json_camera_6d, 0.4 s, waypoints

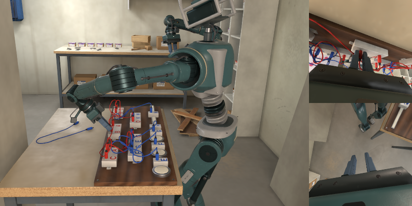R 121 -309 1813, 14 99 10, -80 17 -58, 26. L -204 107 1274, 60 70 38, -22 -31 92, 12. Base. Camera 1432, 3 -95 -31
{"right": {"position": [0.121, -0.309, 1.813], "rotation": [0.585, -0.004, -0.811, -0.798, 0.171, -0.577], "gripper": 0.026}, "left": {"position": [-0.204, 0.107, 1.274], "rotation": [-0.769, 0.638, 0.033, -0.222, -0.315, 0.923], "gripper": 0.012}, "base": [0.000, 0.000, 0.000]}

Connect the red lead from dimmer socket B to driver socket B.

{"right": {"position": [0.118, -0.309, 1.813], "rotation": [0.585, -0.005, -0.811, -0.798, 0.173, -0.576], "gripper": 0.026}, "left": {"position": [-0.204, 0.118, 1.278], "rotation": [-0.779, 0.627, 0.023, -0.224, -0.313, 0.923], "gripper": 0.007}, "base": [0.000, 0.000, 0.000]}
